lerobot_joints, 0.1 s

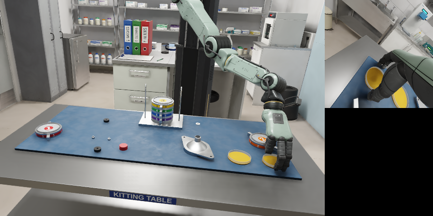R joints -64 49 33 -25 -53 44, 469 675 34, 0 0 -100, 87 50 0, 93, tips 19 -1 149, 31 112 150, 8 112 150, -13 48 80. Torso joints 718. Base. Camera 1317 778 510, -75 -53 -38, -59 81 4
{"j1.pos": -64.0, "j2.pos": 49.2, "j3.pos": 33.3, "j4.pos": -25.0, "j5.pos": -53.5, "j6.pos": 43.9, "grip.pos": 81, "thumb_x.pos": 19.5, "thumb_y.pos": -0.5, "thumb_z.pos": 148.9, "index_x.pos": 31.0, "index_y.pos": 111.6, "index_z.pos": 149.9, "middle_x.pos": 8.0, "middle_y.pos": 112.1, "middle_z.pos": 149.8, "ring_x.pos": -13.4, "ring_y.pos": 48.3, "ring_z.pos": 79.6, "t1.pos": 717.9, "forward.pos": 0.0, "left.pos": 0.0, "turn_left.pos": 0.0}

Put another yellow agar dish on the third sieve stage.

{"j1.pos": -63.9, "j2.pos": 49.3, "j3.pos": 32.5, "j4.pos": -25.1, "j5.pos": -52.5, "j6.pos": 44.3, "grip.pos": 72, "thumb_x.pos": 19.5, "thumb_y.pos": 4.8, "thumb_z.pos": 149.4, "index_x.pos": 30.5, "index_y.pos": 109.4, "index_z.pos": 150.4, "middle_x.pos": 8.1, "middle_y.pos": 110.1, "middle_z.pos": 149.8, "ring_x.pos": -13.5, "ring_y.pos": 48.5, "ring_z.pos": 79.0, "t1.pos": 717.9, "forward.pos": -0.1, "left.pos": 0.0, "turn_left.pos": 0.0}
